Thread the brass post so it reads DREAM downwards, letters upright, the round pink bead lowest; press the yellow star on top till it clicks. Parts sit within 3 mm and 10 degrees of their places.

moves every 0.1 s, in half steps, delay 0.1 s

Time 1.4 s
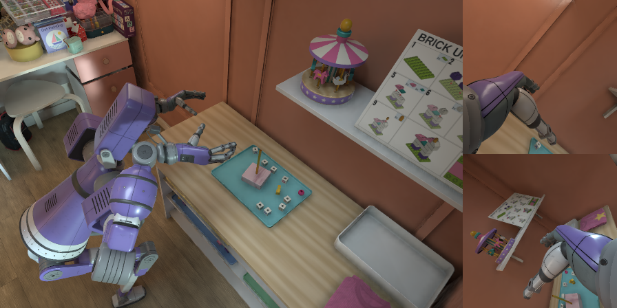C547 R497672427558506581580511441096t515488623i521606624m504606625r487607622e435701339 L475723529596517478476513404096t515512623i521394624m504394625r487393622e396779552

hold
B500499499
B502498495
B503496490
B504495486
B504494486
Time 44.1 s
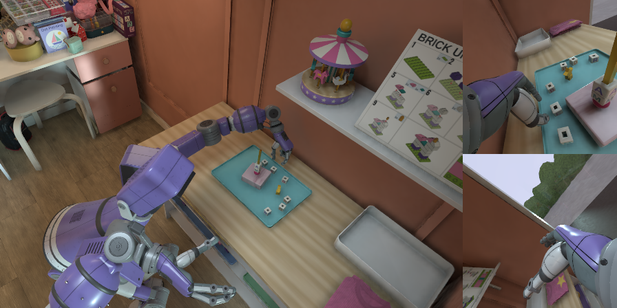C547 R503672326594506534533511406096t515488623i521606624m504606625r487607622e402701289 L566777497487598484422500563019t516477624i515429625m506457574r490460566e485745507

L481538478
L485532483
L492524490
L496514495
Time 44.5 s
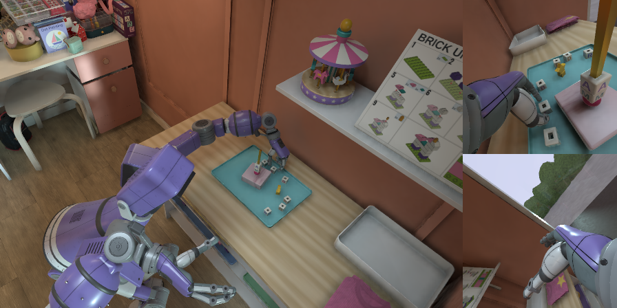C547 R503672326594506534533511406096t515488623i521606624m504606625r487607622e402701289 L563784493486598485423499563019t516477624i515429625m506457574r490460566e480748511

hold
hold
hold
Lt500496500i500505500
hold
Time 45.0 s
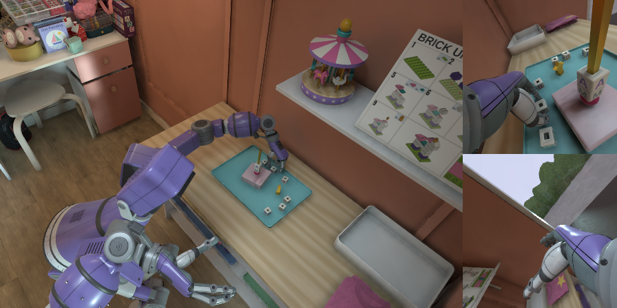C547 R503672326594506534533511406096t515488623i521606624m504606625r487607622e402701289 L562785493487598484423500563018t516476624i515430625m506457574r490460566e480749511

Li500505500
Lt499497500i500505500
Lt499497500i500505500
Lt499497500i500505500
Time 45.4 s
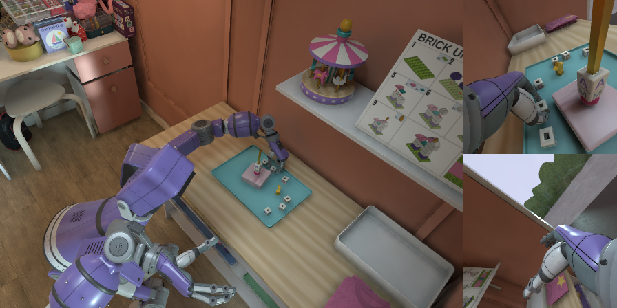C547 R503672326594506534533511406096t515488623i521606624m504606625r487607622e402701289 L562785493487598484423500563011t515473624i515436626m506457574r490460566e480749511

Lt500497499i500505498
Lt502489497i502512496m500500498r500500498
Lt502482494i503518493m500500497r500500497
Lt502480494i503518494m500500497r500500497
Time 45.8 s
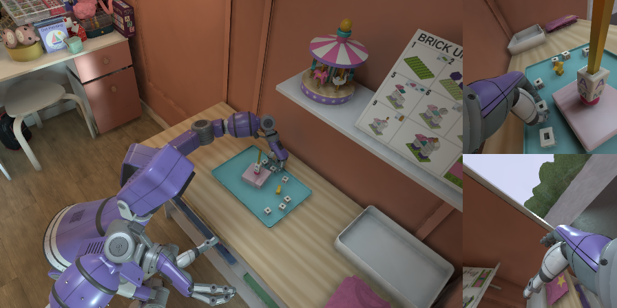C547 R503672326594506534533511406096t515488623i521606624m504606625r487607622e402701289 L562785493487598484423500563009t515472624i516438625m506457573r490460564e480749511

L500490500m500500497r500500497
L501470498m500500497r500500497
L501450484501498498500i503518493m500500497
L502438461501494498500m500500497r500499497
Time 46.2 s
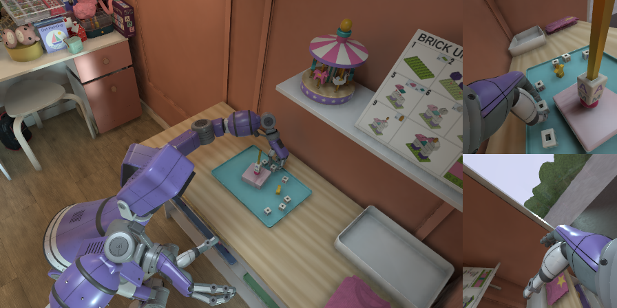C547 R503672326594506534533511406096t515488623i521606624m504606625r487607622e402701289 L563780492487598484422500563009t515471624i515438625m507456569r490460560e480747511

L497430446500492500500
L488424440500492500500m500500497r500499497e494470506
L479420444500494500500
L473416449499496502500m500500497r500499498
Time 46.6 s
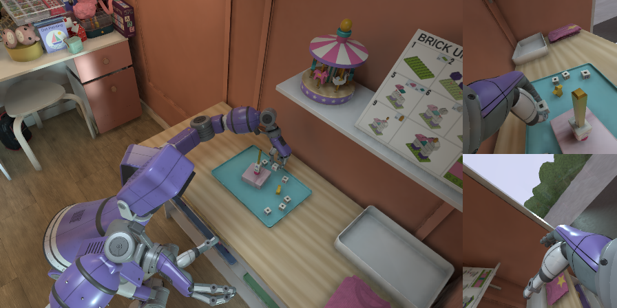C547 R503672326594506534533511406096t515488623i521606624m504606625r487607622e402701289 L560764480488598484419500559009t515472624i515438625m507456565r490458557e479742512

L470412454499496502500
L468412461500496500500
L461412475m500499499r500499500
L454414497500498500500
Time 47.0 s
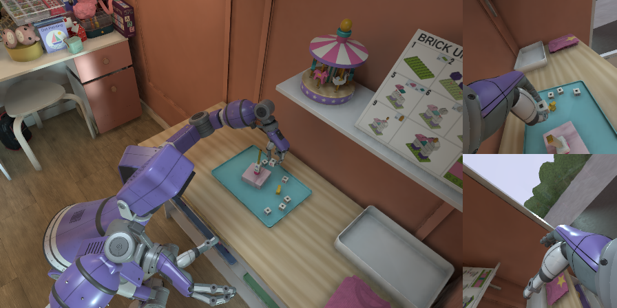C547 R503672326594506534533511406096t515488623i521606624m504606625r487607622e402701289 L553746472489598484417500557009t515472624i515438625m507456563r490457556e479736511

L452428524499498502500
L451446547499498502500
L460474551
L471498541
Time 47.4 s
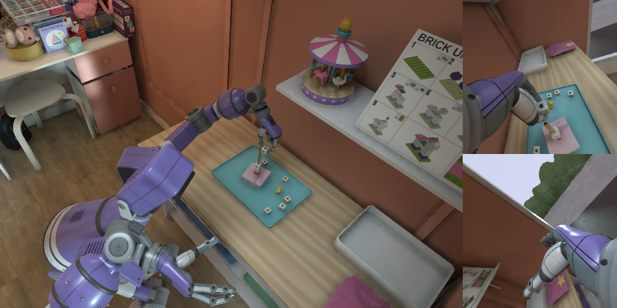C547 R503672326594506534533511406096t515488623i521606624m504606625r487607622e402701289 L544734480488598483417500555010t515472624i515438625m507455563r490457556e475733514

L482510524500500500500
hold
hold
hold
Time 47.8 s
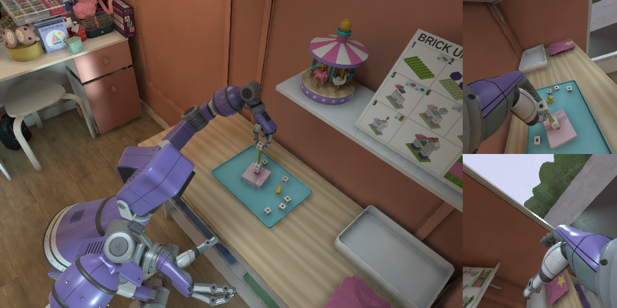C547 R503672326594506534533511406096t515488623i521606624m504606625r487607622e402701289 L542736483489598483417500555010t515472624i515438625m507455563r490457556e472734516

hold
hold
L504506498500498500500
L505512496501496503500
L504516498
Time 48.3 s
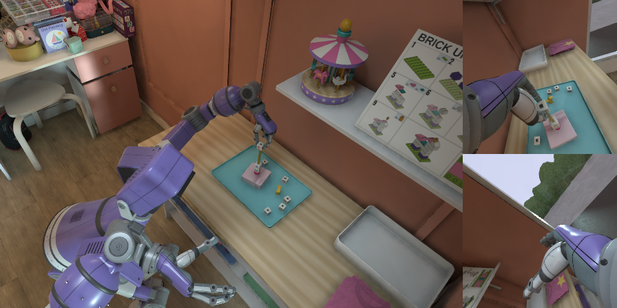C547 R503672326594506534533511406096t515488623i521606624m504606625r487607622e402701289 L542736482488598483416499554010t515472624i515438625m507455563r490457556e472735516

L501514498
L500516500
L499518502
L499514502
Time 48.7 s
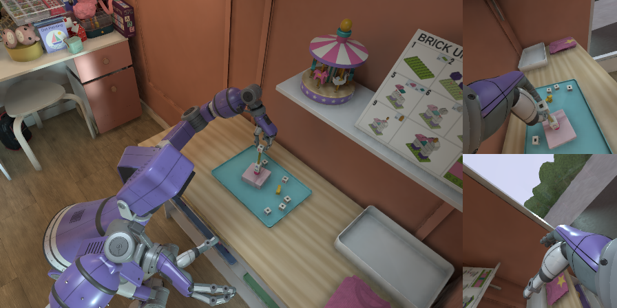C547 R503672326594506534533511406096t515488623i521606624m504606625r487607622e402701289 L542740482488598484416498554010t515472624i515438625m507455563r490457556e471736517

L500506500
hold
hold
L500516500
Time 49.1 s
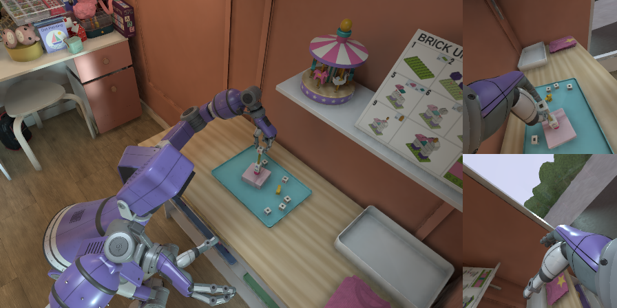C547 R503672326594506534533511406096t515488623i521606624m504606625r487607622e402701289 L542741482488598483416498554010t515472624i515438625m507455563r490457556e470736517

L500532500e481502511
L502548501e475506513
L501558503e475512513
L500560500e479518510
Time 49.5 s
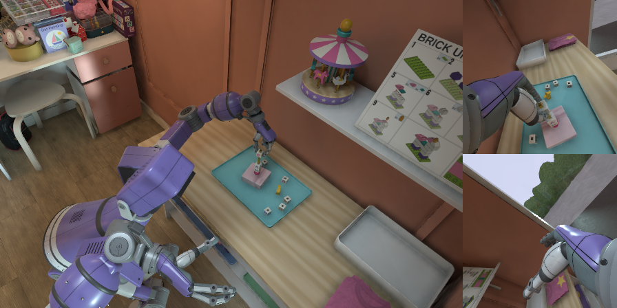C547 R503672326594506534533511406096t515488623i521606624m504606625r487607622e402701289 L542750482487598484416498554010t515472624i515438625m507455563r490457556e466738519

L500554500
L500540500
L500524500
L500512500
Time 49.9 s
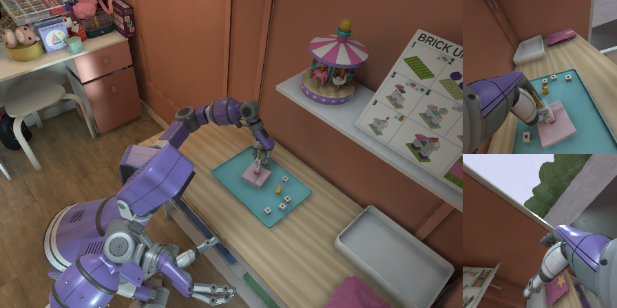C547 R503672326594506534533511406096t515488623i521606624m504606625r487607622e402701289 L542759482488598483416498554010t515472624i515438625m507455563r490457556e463740521

hold
hold
hold
Lt501490497i501509497
Lt501500500i500501500
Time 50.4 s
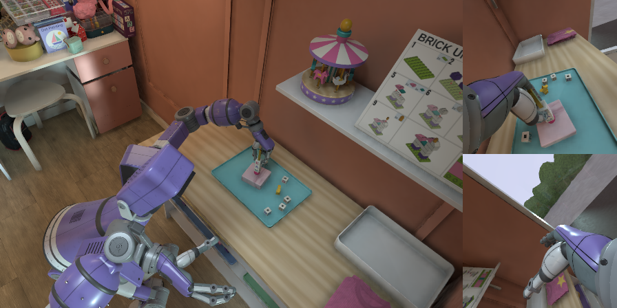C547 R503672326594506534533511406096t515488623i521606624m504606625r487607622e402701289 L542759482488598483416498554010t515472624i515438625m507455563r490457556e463740521

Lt500501500i500499500
Lt500501500i500499500
Lt500502500i500498500
Lt500502500i500498500
Lt500508500i500491500m500500503r500502504
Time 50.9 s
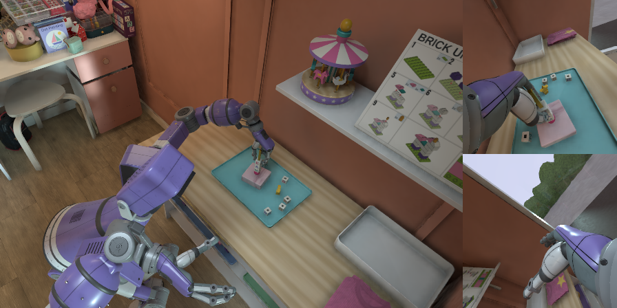C547 R503672326594506534533511406096t515488623i521606624m504606625r487607622e402701289 L542759482488598483416498554014t515474624i515435625m507455563r490457556e463740521

Lt500506500m500500506r500501505
Lm500500506r500501505
Lm499500506r500501505
Li500499500m499501505r500501504
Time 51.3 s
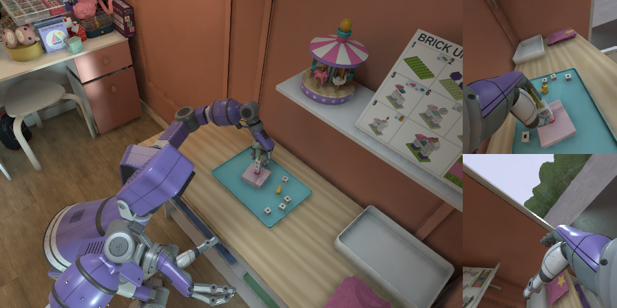C547 R503672326594506534533511406096t515488623i521606624m504606625r487607622e402701289 L542759482488598483416498554024t515480624i515427625m507456569r490458561e463740521

Lm500501504r500501504
L507496507m500500502
L520490520498496499500m500500501
L538488527497488498500
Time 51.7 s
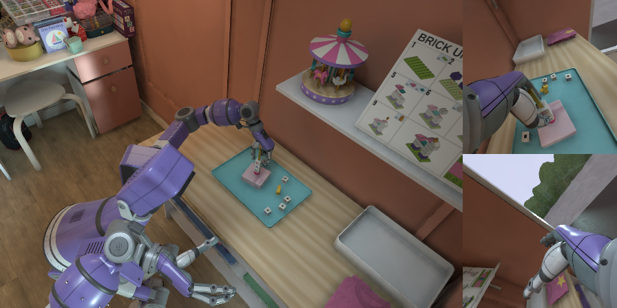C547 R503672326594506534533511406096t515488623i521606624m504606625r487607622e402701289 L543759483488598483416498554024t515481624i515426625m506456574r490460566e464740520

L557490522494478498500
L565494511493470500500
L565500499491466499500
L560502491491464499500
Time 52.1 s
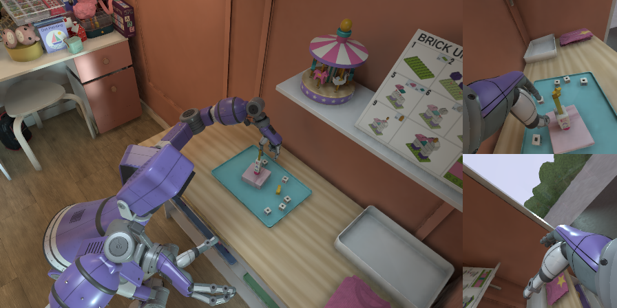C547 R503672326594506534533511406096t515488623i521606624m504606625r487607622e402701289 L555757487491597477408501539024t515481624i515426625m506457574r490460566e471740517

L558504487491464499500
L553504480492464497500
L545504474491464496500e512494493
L528502461489464498500e504496498
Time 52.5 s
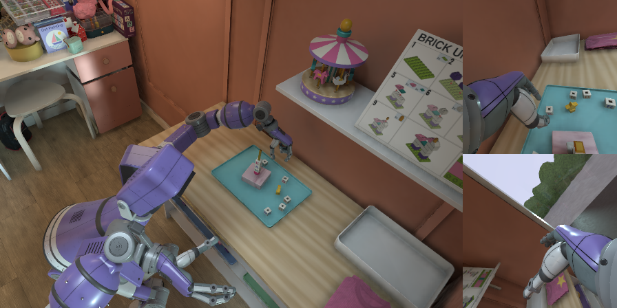C547 R503672326594506534533511406096t515488623i521606624m504606625r487607622e402701289 L567758483499595469401503514024t515481624i515426625m506457574r490460566e476740514

L509498446491464499500
L486498429491466499500
L466496416491466499500
L452504412491466499500
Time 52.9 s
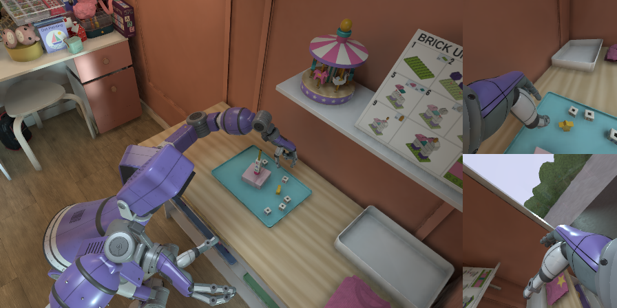C547 R503672326594506534533511406096t515488623i521606624m504606625r487607622e402701289 L568757471508593464401504488024t515481624i515426625m506457574r490460566e475741515

L445518415491466499500
L444536421490466501500
L446550429488466500500
L448558440488466500500e505510496
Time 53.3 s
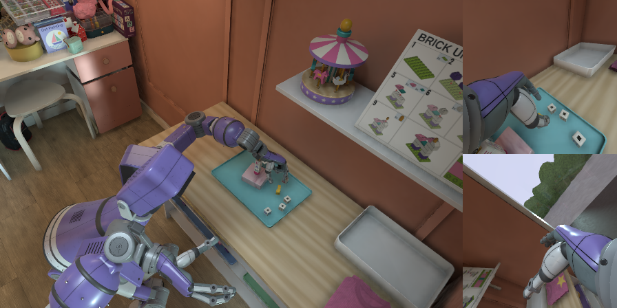C547 R503672326594506534533511406096t515488623i521606624m504606625r487607622e402701289 L557762453518591462407504464024t515481624i515426625m506457574r490460566e474743515

L453564451490466501500
L461558461491472499500
L473546471493480500500
L485528483496486502500
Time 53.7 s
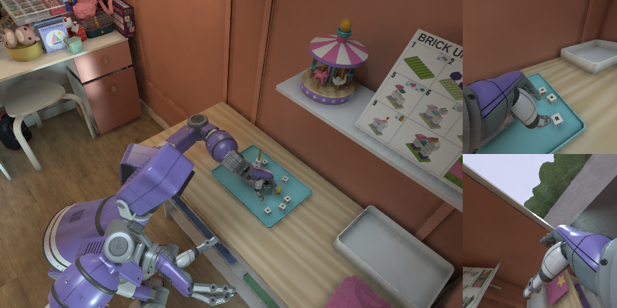C547 R503672326594506534533511406096t515488623i521606624m504606625r487607622e402701289 L548774444528588461416502445024t515481624i515426625m506457574r490460566e477746513

L491512492499494502500
hold
hold
L502500501
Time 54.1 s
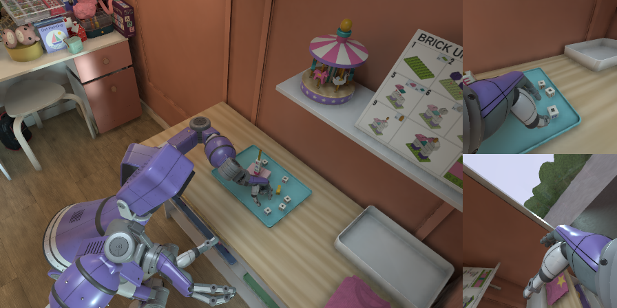C547 R503672326594506534533511406096t515488623i521606624m504606625r487607622e402701289 L547776442529587461419501441024t515481624i515426625m506457574r490460566e477747513

L505506496
L510516488
L516528479
L518538476499500502500
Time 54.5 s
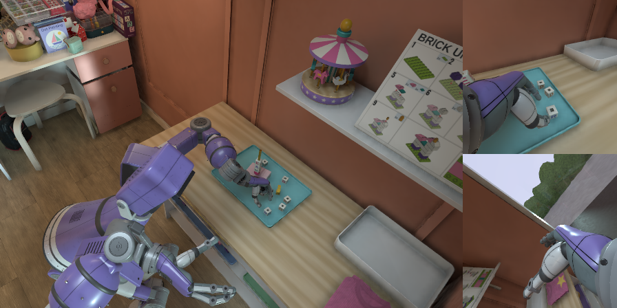C547 R503672326594506534533511406096t515488623i521606624m504606625r487607622e402701289 L548778441529587461419500442024t515481624i515426625m506457574r490460566e480748511

L517538478
L511530486
L504520493
hold
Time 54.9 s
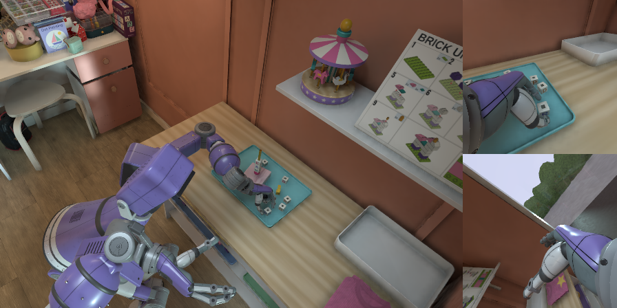C547 R503672326594506534533511406096t515488623i521606624m504606625r487607622e402701289 L551785437528588460419499442024t515481624i515426625m506457574r490460566e483752508

hold
hold
Lt500495500i500505500
hold
Li500505500
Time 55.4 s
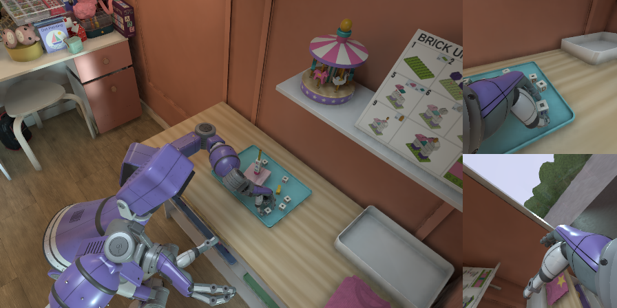C547 R503672326594506534533511406096t515488623i521606624m504606625r487607622e402701289 L551786437528587460419500442021t515478624i515428625m506457574r490460566e482752508

Lt500497500i500505500
Lt500497500i500505500
Lt500497500i500505500
Lt500497500i500505500
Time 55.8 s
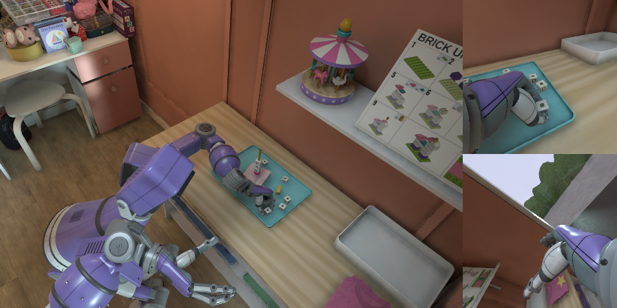C547 R503672326594506534533511406096t515488623i521606624m504606625r487607622e402701289 L551786437528587460419500442014t515474624i516434626m506457574r490460566e482752508

Lt500496500i500505500
Lt499500500i500502500
Lt500493498i501508497m500500499r500500499
Lt501485496i502515495m500500497r500500497
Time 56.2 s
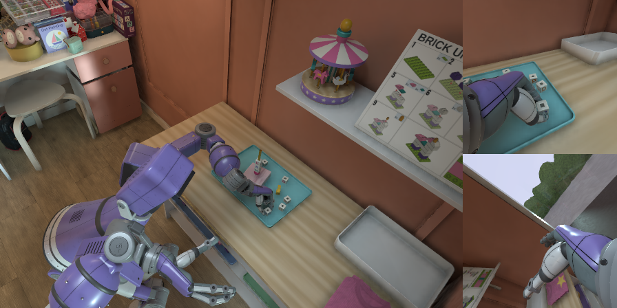C547 R503672326594506534533511406096t515488623i521606624m504606625r487607622e402701289 L551786437528587460419500442012t515473624i515437626m506457574r490460566e482752508

Lt502480494i503519493
L502490501m500500497r500500497e502488501
L500470504500498500500t502480494m500500497r500500497
L499444513500494500500m500500497
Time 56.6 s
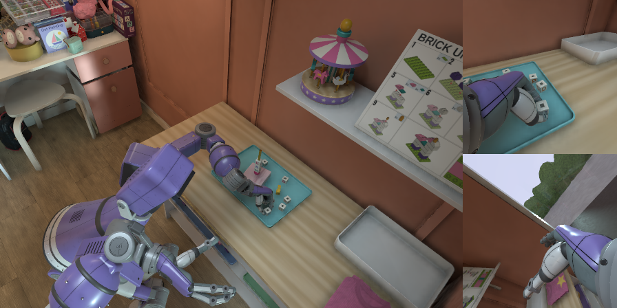C547 R503672326594506534533511406096t515488623i521606624m504606625r487607622e402701289 L551785437528588461419500441009t515472624i516439625m506456570r490460562e483750508

L497424524500490500500m500500497r500500497
L496412536500488500500
L496408543500484500500m500500497r500499497
L495408552500482500500e489460510
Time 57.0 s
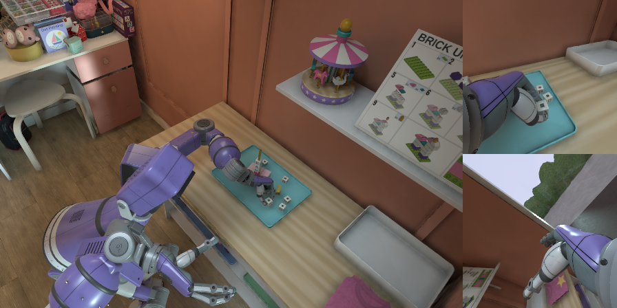C547 R503672326594506534533511406096t515488623i521606624m504606625r487607622e402701289 L550769443531587463424500436009t515472624i516439625m506456567r490459559e482744510

L494412558500480500500m500500497r500499498
L488416566500480500500
L484422573500482500500
L481432578500484500500m500499499r500499499
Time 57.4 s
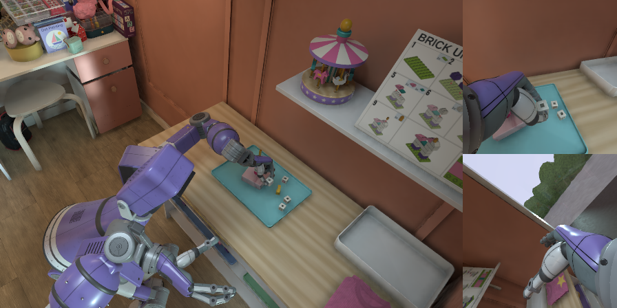C547 R503672326594506534533511406096t515488623i521606624m504606625r487607622e402701289 L549751456536587467433499425009t515472624i516439625m506456564r490458557e477737513

L477438583500486500500
L476448585502488501500
L475456584502488501500
L478472571500490500500
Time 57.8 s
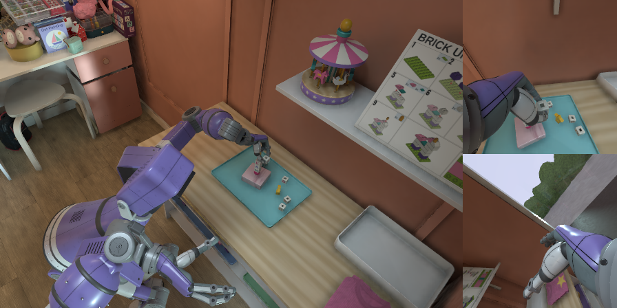C547 R503672326594506534533511406096t515488623i521606624m504606625r487607622e402701289 L544738473539587471441499419010t515472624i516439625m506455563r490457556e469735518

L484492551500492500500
L491502532
L497504512
hold
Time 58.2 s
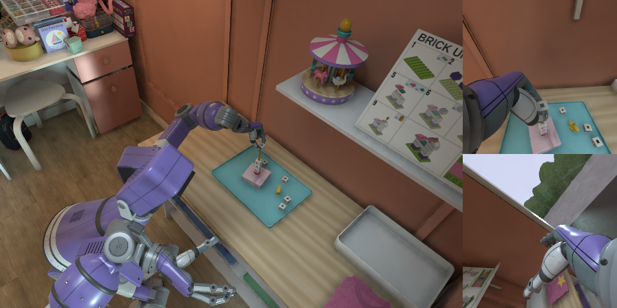C547 R503672326594506534533511406096t515488623i521606624m504606625r487607622e402701289 L541736483540587473445499417010t515472624i516439625m506455563r490457556e463735520

hold
hold
hold
L500508500500498500500
L502514501
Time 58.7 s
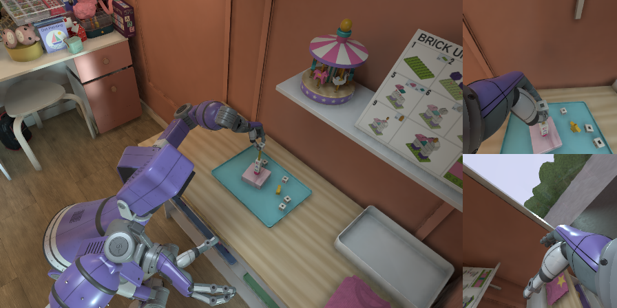C547 R503672326594506534533511406096t515488623i521606624m504606625r487607622e402701289 L541737483540587473445500417010t515472624i516439625m506455563r490457556e463736520

L501516503500498500500
L500514500
L500516500
L500520500
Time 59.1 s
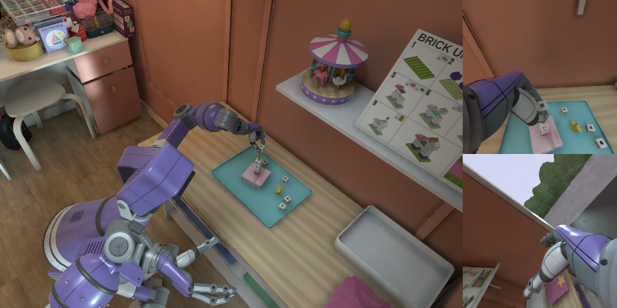C547 R503672326594506534533511406096t515488623i521606624m504606625r487607622e402701289 L541740483541587473446500416010t515472624i516439625m506455563r490457556e462736521

hold
L500506500
L500500500
hold
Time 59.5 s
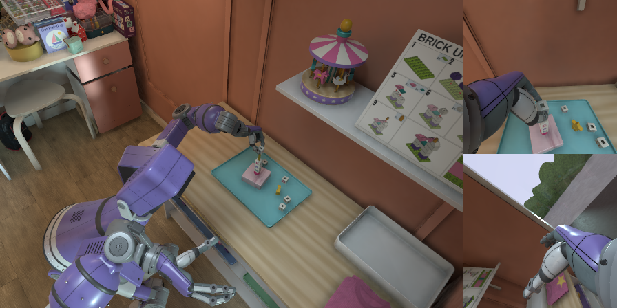C547 R503672326594506534533511406096t515488623i521606624m504606625r487607622e402701289 L541742483541587473446500416010t515472624i516439625m506455563r490457556e461737521

L500502500
L500516500
L500532500
L500544500
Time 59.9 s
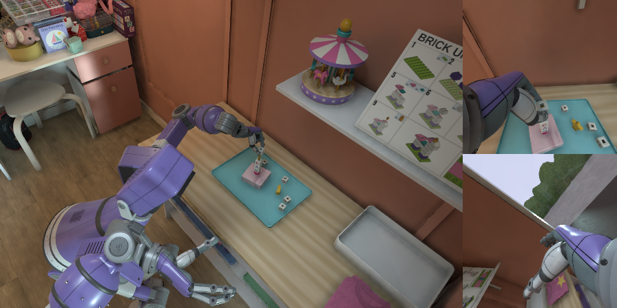C547 R503672326594506534533511406096t515488623i521606624m504606625r487607622e402701289 L541745483541587473446500416010t515472624i516439625m506455563r490457556e460738522

L500550500
L500542500
L500528500
L500514500
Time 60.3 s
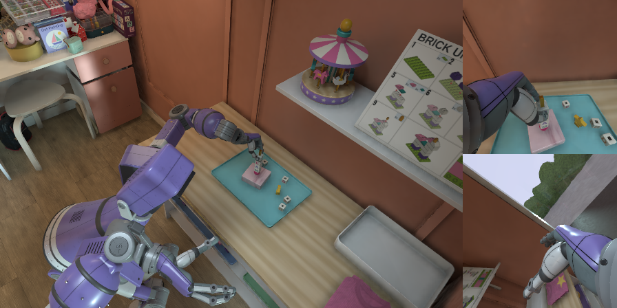C547 R503672326594506534533511406096t515488623i521606624m504606625r487607622e402701289 L541753483541587473446500416010t515472624i516439625m506455563r490457556e457739523

hold
hold
Lt503481494i503517494
Lt501491498i501508498
